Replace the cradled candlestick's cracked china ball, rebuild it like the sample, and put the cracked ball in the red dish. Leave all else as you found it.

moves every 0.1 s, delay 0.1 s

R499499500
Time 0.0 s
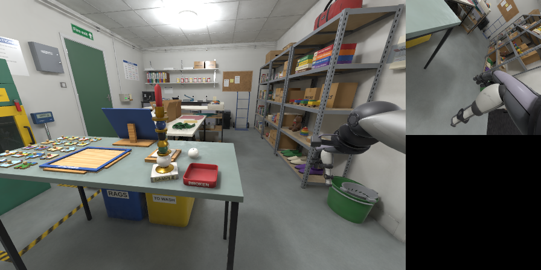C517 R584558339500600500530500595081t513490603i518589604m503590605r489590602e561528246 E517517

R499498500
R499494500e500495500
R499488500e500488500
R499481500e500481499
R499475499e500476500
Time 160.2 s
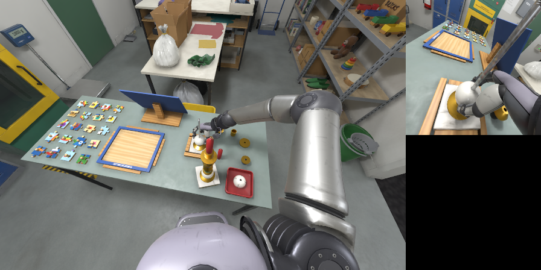C557 R494653341476592470420499560049t513509605i520571606m505570605r492536547e561562304 E495557

hold
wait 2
R499500499500499500500t500506500i500498500m500497500
R499500499500498500500t499500500i500500501m500499500
R499500499500497500500t500498500i500501500m500502500
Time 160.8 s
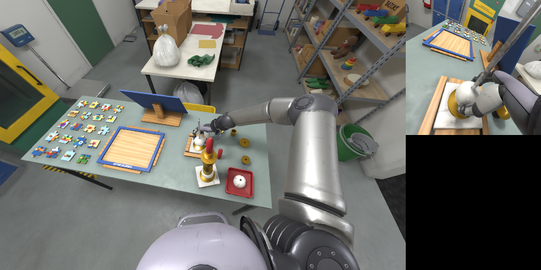C557 R494654341476592470420499560050t513508605i520571606m505571605r492536547e561563304 E495557

R499500499500497500500t500497500i500503500m500503500
R499500499500497500500t500496500i500504500m500504500
R500499500500497500500t500492500i500508500m500508500r500499502
R503495505500499500500t500489500i500510500m500510500r500499504
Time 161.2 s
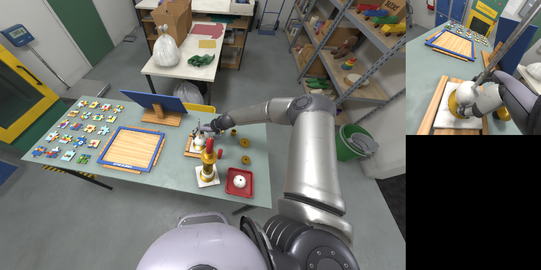C557 R494654341477592469418499557057t513505605i520575606m505574605r492536547e561563304 E495557

R508491511500501500500r500499504
R517485521500505500500i500504499r500499505
R525482529499509500500r500499504
R530482529498514501500r500499504
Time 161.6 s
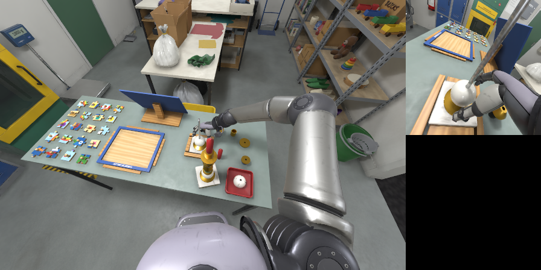C557 R498651345476592469419499559076t513495605i520583606m505583605r492534552e562562303 E495557

R532484526497519501500
R533490521497522502500
R532493518497524503500
R532498517497524503500
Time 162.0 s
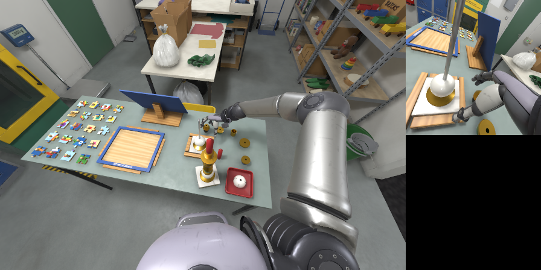C557 R508647354469591472432499574076t513495605i520584605m505583605r492534555e567560301 E495557

R531502517497524503500
R530506516498524503500
R529509515498523503500
R524509512499519503500
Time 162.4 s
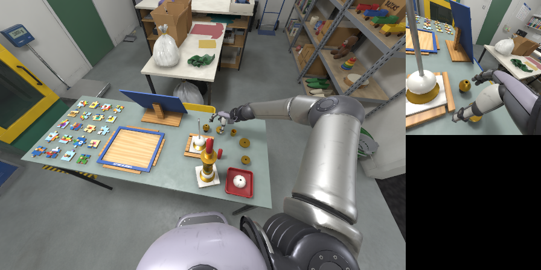C557 R517648359459589479454500589076t513495605i520584605m505583605r492534555e572561298 E495557

R518509509499514502500
R513511507499512502500
R510516506499511502500
R505520504500509501500
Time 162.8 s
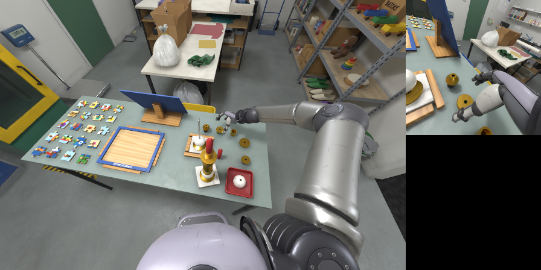C557 R523651363453587485470500595076t513495605i520584605m505583605r492534555e575565297 E495557

R501521502500506501500
R498515500
R498508499
hold
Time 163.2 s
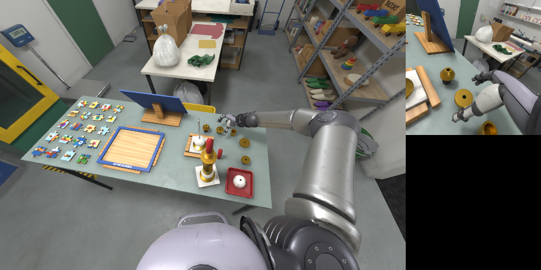C557 R524657364451586488476500597076t513495605i520584605m505583605r492534555e575571297 E495557

hold
hold
hold
Ri499501500m500495500
Rt500498500i497503500m499477494
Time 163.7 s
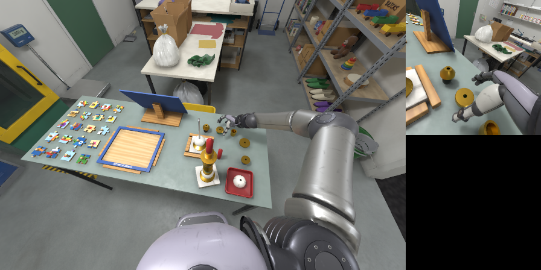C557 R524658364451586488476500597076t513495605i520584605m505583605r492534555e576571297 E495557

Rt499496499i494504499m499458476
Rt500495499i494504499m500460464
Rm501476467
Ri498502499m501492482
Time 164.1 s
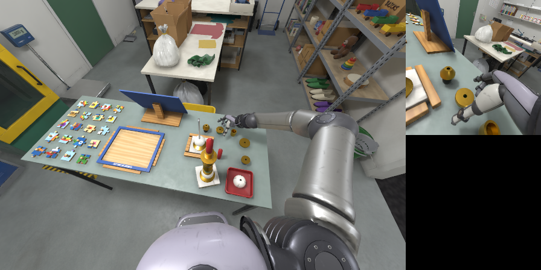C557 R524658364451586488476500597060t513490603i514588604m505538573r492534555e576571297 E495557

Rm501498493
Rm500499495
Rm500500496
hold
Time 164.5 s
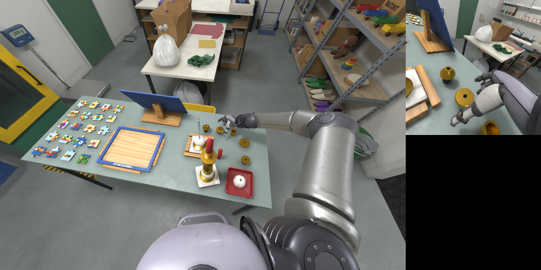C557 R524658364451586488476500597061t513489603i513589604m505536563r492534555e576571297 E495557

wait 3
R497507498t500513501i500487501
R495513498t500516501i500483501
R495513498t500515501i500485501
R496508499t499512500i499487500
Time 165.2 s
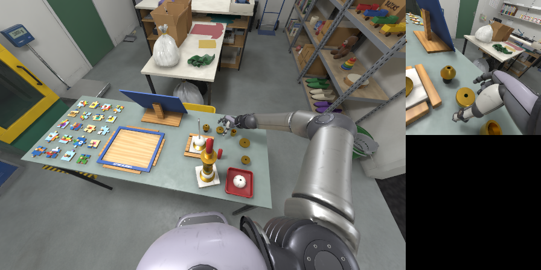C557 R523660363451586488476500597042t513502605i513575605m505536563r492534555e575573297 E495557

R498503499t499513500i499487500
Rt500513500i500488500
Rt500503500i500498500m500500499
Rt501505499i501495499m500500498r500500498
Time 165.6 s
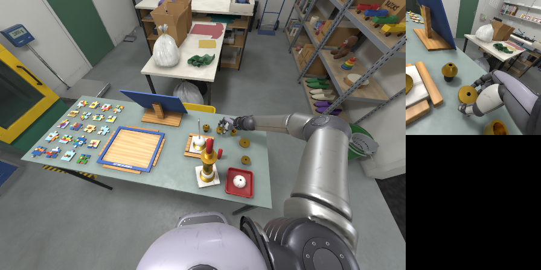C557 R523661363451586488476500597025t512513605i512565605m505536563r492534555e575574297 E495557

Rt500506499i501493499m500500497
Rt500509499i501491499r500500497
Ri501491499m500500497
R499498499t500509499m500500497r500500498
R499493499r500500498
R499486499t501509499m500500497r500500498
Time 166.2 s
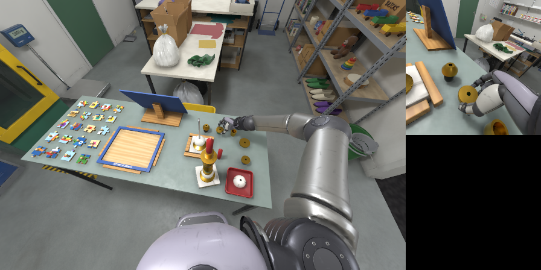C557 R523661363451586488476500597025t512513605i513564605m505536558r492534552e575574297 E495557

R498471499500499500500
R496458497500497500500m500500497r500500498
R492444494500492500500
R487437490500487499500
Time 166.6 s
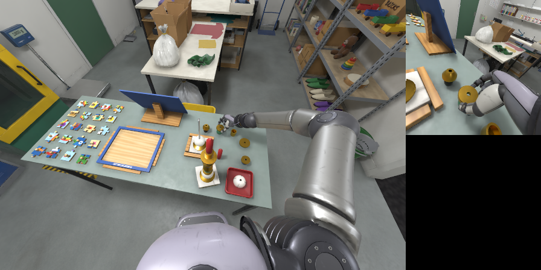C557 R522653363451586487475500597025t512513605i513564605m505536555r492534550e575564297 E495557

R482436487500482499500m500501498r500501498e486446495
R479438484500478499500e483451495
R477441483500476500500
R476443482500475500500
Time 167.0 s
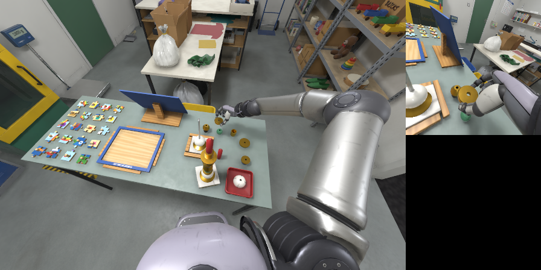C557 R517633359455587478457500590025t513513605i513564605m505537553r492535548e571549295 E495557

R476444482499475500500r500501499
R475444481499475500500
R473445480500476500500
R471449478500477500500
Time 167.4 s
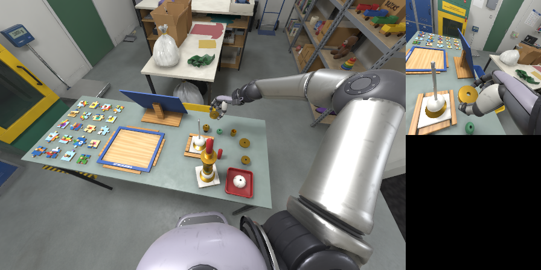C557 R510615353462586467434500575025t513513605i513564605m505537553r492536547e566539293 E495557

R466464473500483500500
R462481470500488500500
R466497472
R474504479
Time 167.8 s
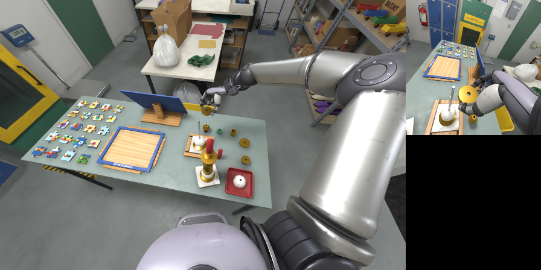C557 R499605345469587461421500561025t513513605i513564605m505537553r492536547e562534291 E495557

R485505487
hold
hold
hold
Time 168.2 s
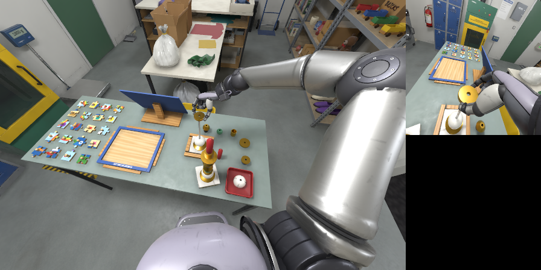C557 R494606341470586460420500560025t513513605i513564605m505537553r492536547e561533291 E495557

hold
R498500500499500499500
R498502500
R498505500
R498508499
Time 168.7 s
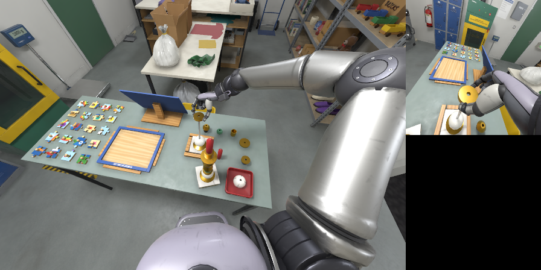C557 R494607341470586459420501560025t513513605i513564605m505537553r492536547e561534292 E495557

R498512499
R499517499
R499527499
R499538499
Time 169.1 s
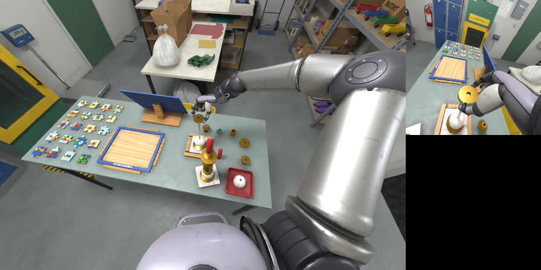C557 R494611341470586459420501560025t513513605i513564605m505537553r492536547e561536294 E495557

R499546499
R499551499
R499553499
R499553499
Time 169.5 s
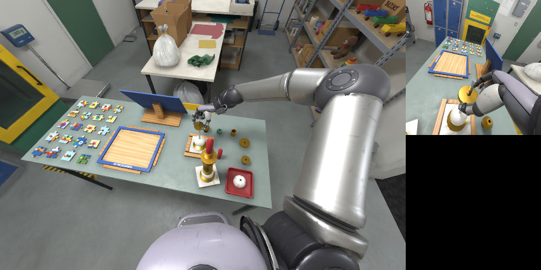C557 R494626341470586459420501560025t513513605i513564605m505537553r492536547e561546299 E495557

R499551499
R499546499
R499535499
R499524499
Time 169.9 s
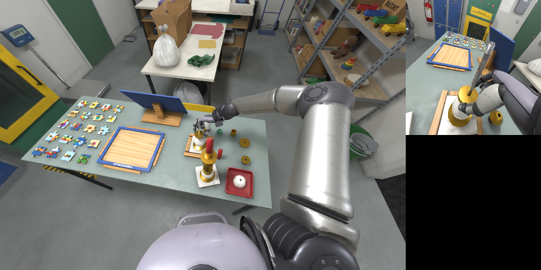C557 R494642341470586459420501560025t513513605i513564605m505537553r492536547e561557303 E495557

hold
hold
R499501499
hold
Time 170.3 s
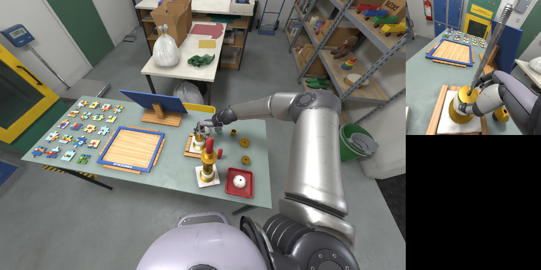C557 R494647341470586459420501560025t513513605i513564605m505537553r492536547e560560303 E495557

hold
R499500499500499500500t501507499i500494499
R499500499500498500500t500502500i500498500
R499499499500497500500t500499500i500501500
R499499499500497500500t500498500i500502500
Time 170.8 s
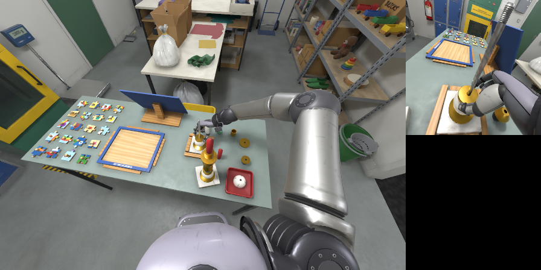C557 R494647341471586459419501559026t513512605i512565605m505537553r492536547e560560304 E495557

R499499499500497500500t500497500i500503500
R499499500500497500500t500496500i500504500
R503496504500499500500t500489500i500512500m500499504r500499504
R507493510500501500500t500489500i500512500m500499506
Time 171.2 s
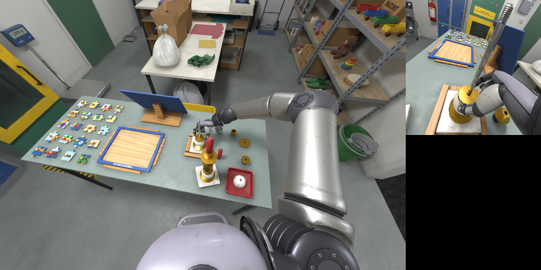C557 R494647341472586458418501557031t513509605i512568605m505537553r492536547e560561304 E495557

R516489520500505500500m500498506r500499504
R524487527500508500500m500500505r500499505e503495498
R530492529500514500500m500500504
R532500526501518500500m500501503r500499504
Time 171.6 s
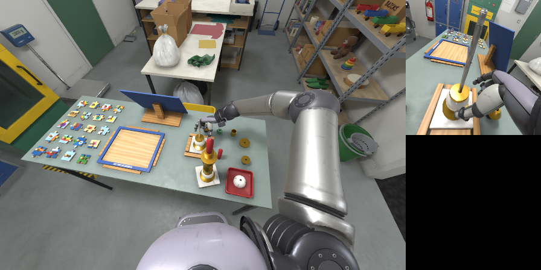C557 R499644347469586459421501561046t513499605i512579605m505536560r492534553e561559303 E495557

R533508522501522499500
R533513519501523499500
R532515517500524499500
R531516516500524500500
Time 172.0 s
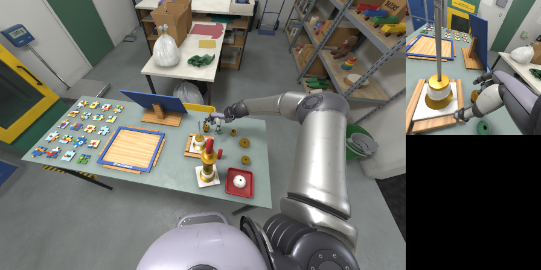C557 R510646355461586468437501578047t513498605i512579605m505537562r492533555e567561301 E495557

R530516516500525500500
R530517515501524500500
R527519514501523499500
R522522512501521499500
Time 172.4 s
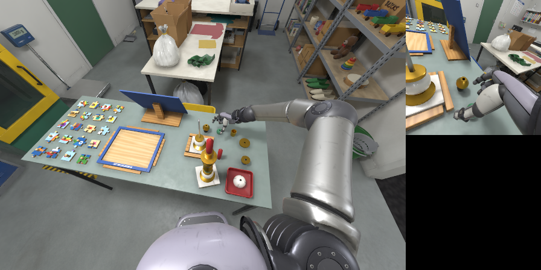C557 R519652361454586479460501592047t513498605i512579605m505537562r492533555e572566299 E495557

R513523508501515499500
R505522504500510500500
R501515501
hold
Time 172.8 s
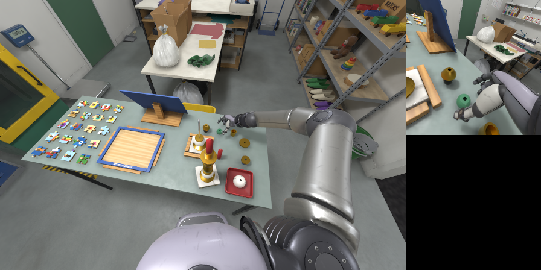C557 R524659364452587487475501597047t513498605i512579605m505537562r492533555e574572298 E495557

hold
hold
hold
R497511499t500508500i500492500
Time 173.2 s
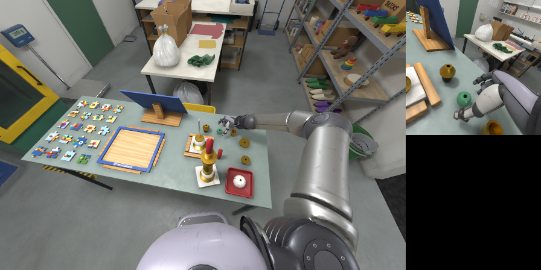C557 R524660364451586488477501597047t513498605i512579605m505537562r492533555e574572298 E495557

R495521498t500511500i500488500
R495522497t500511500i500488500
Rt500510500i500488500
Rt500509500i500488500
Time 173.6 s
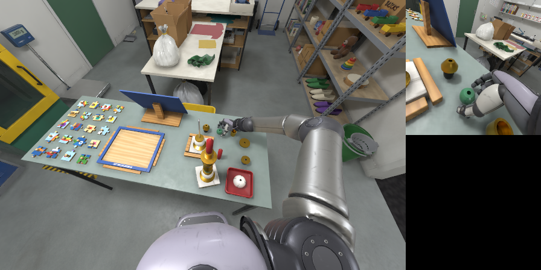C557 R523666364451586487476501597029t513510605i512566605m505537562r492533555e573578298 E495557

Rt500508500i500489500
Rt500508500i500494500
Rt500500499i501497499
Rt500503499i501494498m500500498r500501498
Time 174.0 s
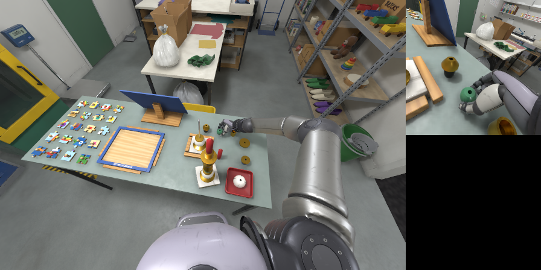C557 R523666364451586488477501597021t513515605i512560606m505537562r492533555e573578298 E495557

R499498499m500500497r500500497
R499493499t501507499i501493499
R499485499m500500497r500500498
R498471499500499500500m500500497r500500498
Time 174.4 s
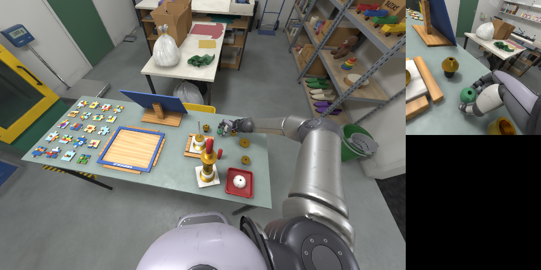C557 R523665363451587488477501597021t513514604i513558605m505537559r492534552e574577298 E495557

R496457498500497500500i500494499
R492444495500493500500
R488436491500488499500m500500499r500501499
R483433486500483499500
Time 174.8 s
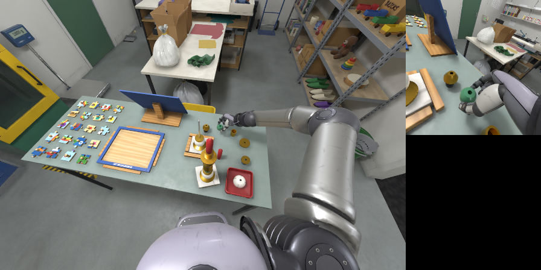C557 R520650362452587485471500596021t513514604i512558605m505537557r492534551e574563297 E495557

R479433483500479499500
R476434482500476500500
R475434481500475500500
R475435481499475500500
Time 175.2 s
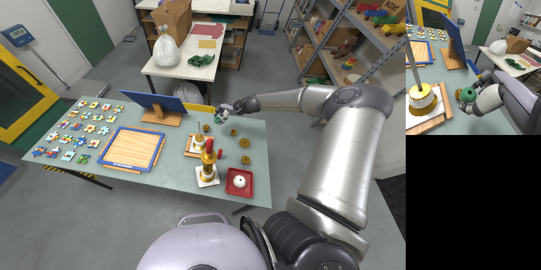C557 R514629357457587475449500586021t513514604i512558605m505537556r492535550e570547295 E495557

R474435480499475500500e479462491
R473437480500475500500
R472442478500477500500
R467458474500481500500
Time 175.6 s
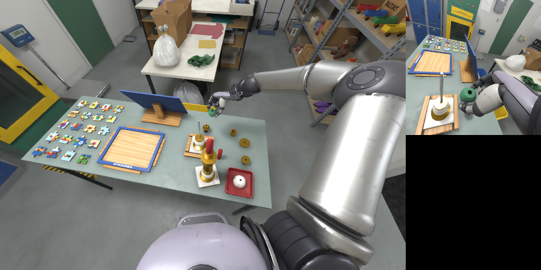C557 R506609351466587464428500569021t513514604i512558605m505537556r492535550e564536292 E495557

R464476471500487500500
R467492472
R473500478
R484503486
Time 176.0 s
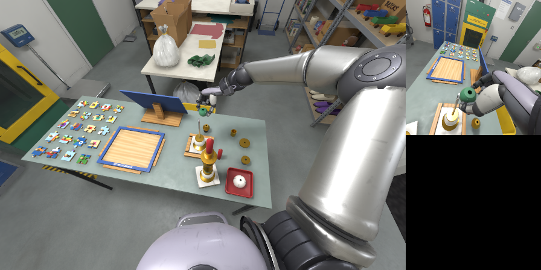C557 R496604343470587461420500561021t513514604i512558605m505537556r492535550e560532290 E495557

R491502493
hold
hold
hold
